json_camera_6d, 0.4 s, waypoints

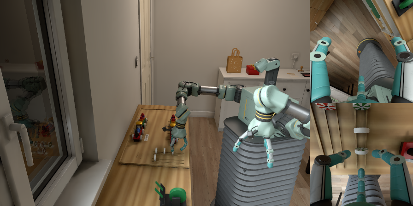R 130 278 1547, -14 91 40, 59 -25 77, 57, tips 0 -37 146, 32 18 147, -32 18 147. L 408 197 988, 0 92 39, -96 -11 27, 142, tips 0 82 147, 71 -41 147, -71 -41 147. Base. Camera 1697, 0 -92 -39
{"right": {"position": [0.130, 0.278, 1.547], "rotation": [-0.798, -0.342, 0.496, 0.586, -0.250, 0.771], "gripper": 0.057, "thumb": [0.000, -0.037, 0.146], "index": [0.032, 0.018, 0.147], "middle": [-0.032, 0.018, 0.147]}, "left": {"position": [0.408, 0.197, 0.988], "rotation": [-0.293, 0.376, -0.879, -0.956, -0.112, 0.271], "gripper": 0.142, "thumb": [0.000, 0.082, 0.147], "index": [0.071, -0.041, 0.147], "middle": [-0.071, -0.041, 0.147]}, "base": [0.000, 0.000, 0.000]}

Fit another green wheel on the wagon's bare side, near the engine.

{"right": {"position": [0.131, 0.304, 1.558], "rotation": [-0.798, -0.340, 0.498, 0.587, -0.248, 0.771], "gripper": 0.045, "thumb": [0.000, -0.030, 0.146], "index": [0.028, 0.016, 0.147], "middle": [-0.028, 0.016, 0.147]}, "left": {"position": [0.408, 0.197, 0.989], "rotation": [-0.293, 0.375, -0.879, -0.956, -0.111, 0.271], "gripper": 0.142, "thumb": [0.000, 0.082, 0.147], "index": [0.071, -0.041, 0.147], "middle": [-0.071, -0.041, 0.147]}, "base": [0.000, 0.000, 0.000]}
